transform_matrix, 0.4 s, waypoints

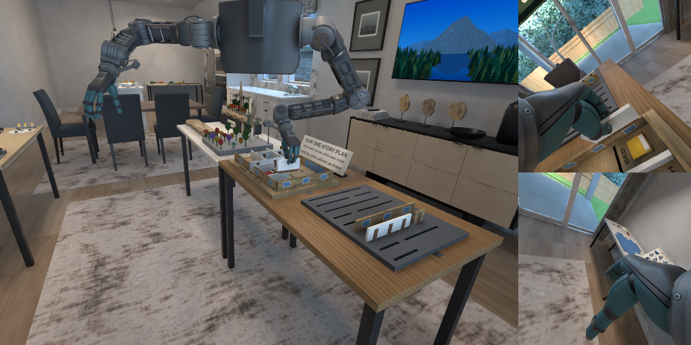R 391 -471 1207, 0 0 -100, 100 -1 0, 96, tips 15 -12 123, 21 106 124, 4 106 125, -13 107 122. L 92 154 974, 5 4 -100, -80 -59 -7, 3, tips 15 -36 124, 24 -54 125, 6 -54 124, -10 -42 56. Base. Camera 1232 196 1366, -92 -14 -37, -16 99 2
right matrix: 0.007 1.000 0.001 0.391 1.000 -0.007 0.000 -0.471 0.000 0.001 -1.000 1.207; gripper: 0.096; thumb: 0.015 -0.012 0.123; index: 0.021 0.106 0.124; middle: 0.004 0.106 0.125; ring: -0.013 0.107 0.122
left matrix: 0.592 -0.804 0.054 0.092 -0.806 -0.591 0.038 0.154 0.001 -0.066 -0.998 0.974; gripper: 0.003; thumb: 0.015 -0.036 0.124; index: 0.024 -0.054 0.125; middle: 0.006 -0.054 0.124; ring: -0.010 -0.042 0.056
base: 0.000 0.000 0.000

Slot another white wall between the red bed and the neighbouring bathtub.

right matrix: 0.007 1.000 0.001 0.391 1.000 -0.007 0.001 -0.472 0.001 0.001 -1.000 1.207
left matrix: 0.591 -0.805 0.046 -0.001 -0.806 -0.590 0.037 0.075 -0.002 -0.059 -0.998 0.961; gripper: 0.000; thumb: 0.016 -0.049 0.120; index: 0.022 -0.048 0.123; middle: 0.006 -0.049 0.122
